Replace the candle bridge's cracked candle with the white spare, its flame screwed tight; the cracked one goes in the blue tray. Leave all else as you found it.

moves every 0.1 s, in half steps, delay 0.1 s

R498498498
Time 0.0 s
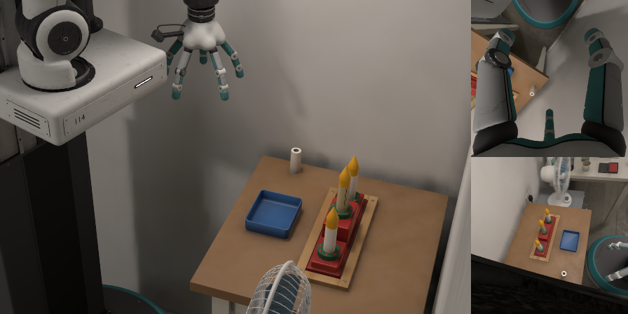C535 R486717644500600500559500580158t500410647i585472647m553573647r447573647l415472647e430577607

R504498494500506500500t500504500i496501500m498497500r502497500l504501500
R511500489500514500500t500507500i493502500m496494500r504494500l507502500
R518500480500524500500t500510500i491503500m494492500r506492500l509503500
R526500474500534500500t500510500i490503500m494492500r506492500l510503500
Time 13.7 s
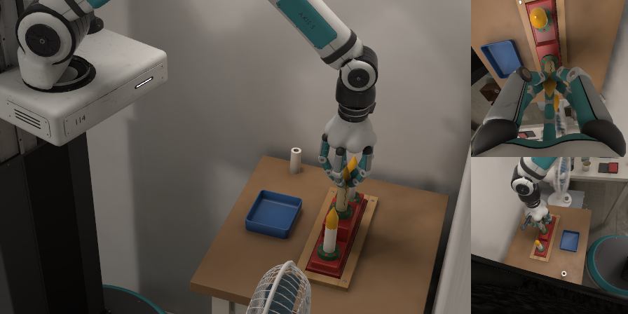C535 R562736578500600500530500405019t500483646i517495646m510514647r490514647l484494646e484609589

R498498500502400500500
R498498500502398500500
R498498498500398500500
R496498500500400500500
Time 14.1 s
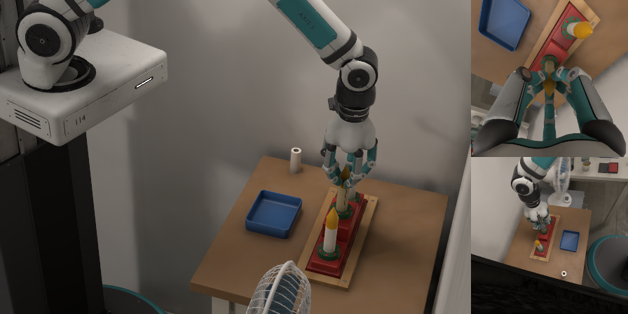C535 R562736577500600500588500453019t500482647i517495646m510514647r490514647l484494646e484609589

R496498500500400500500
R498498500500398500500
R498498500500398500500
R496498500500400500500
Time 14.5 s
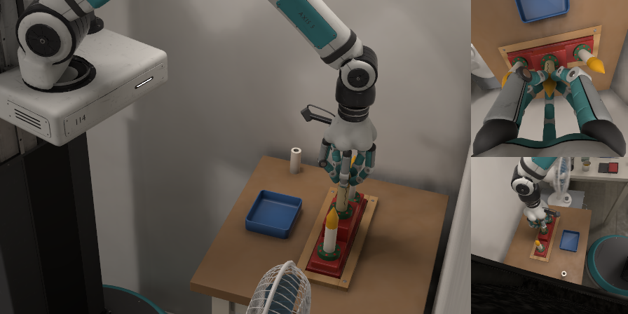C535 R562736578500600500598500519019t500482647i517494646m510514647r490514647l484494646e484608589

R496498500500400500500
R498498500500398500500
R496498500500398500500
R496498500500400500500
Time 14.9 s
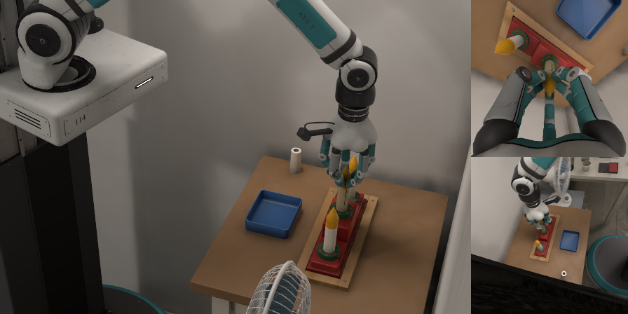C535 R562736578500600500557500582019t500482647i517494646m510514647r490514647l484494646e484608589

R498498498500400500500
R498498498500398500500
R496498500500398500500
R496498500500400500500
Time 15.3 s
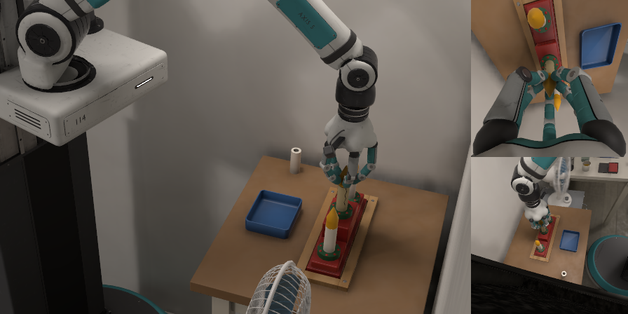C535 R562736578500600500483500599019t500482647i517495646m510514647r490514647l484494646e484608589

R496498500500400500500i490502494r509490493l511506493
R498498498500398500500
R498498498500398500500t500509496i490502495m494488493r509491494
R496496498500424498500t500504498i495501498m497494497r504495497l505502497
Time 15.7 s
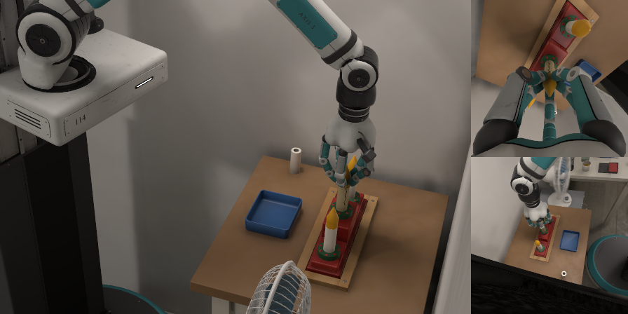C535 R562736578499600500419499558019t500483646i517494646m510514647r490514647l484495646e484609589

R496496498500464498500t500499500i500500501m499500500r499500500l500499500
R498496498500516500500m500501500
R498496500500568500500i501500500r500501500l499500500
R498498500500596500500t500500499i501500499m501501499r500500499
